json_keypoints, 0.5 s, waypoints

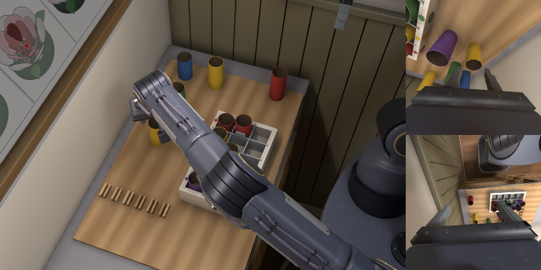R 259 -334 401, 1 0 -100, 1 100 0, 110. L 638 -112 114, 21 -33 -92, 85 52 0, 53. Base. Camera 235 605 1183, 21 -54 -82, -94 -34 -1
{"right": {"points": [258.4, -334.6, 520.9, 258.4, -399.2, 400.6, 259.5, -269.2, 401.1]}, "left": {"points": [613.6, -72.1, 224.4, 669.3, -92.8, 114.0, 607.4, -130.7, 113.7]}, "base": [0.0, 0.0, 0.000]}

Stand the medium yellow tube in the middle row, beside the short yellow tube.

{"right": {"points": [258.7, -334.5, 520.8, 258.7, -399.1, 400.6, 259.8, -269.1, 401.0]}, "left": {"points": [613.5, -71.8, 197.1, 669.2, -92.4, 86.7, 607.3, -130.4, 86.5]}, "base": [0.1, 0.0, 0.000]}
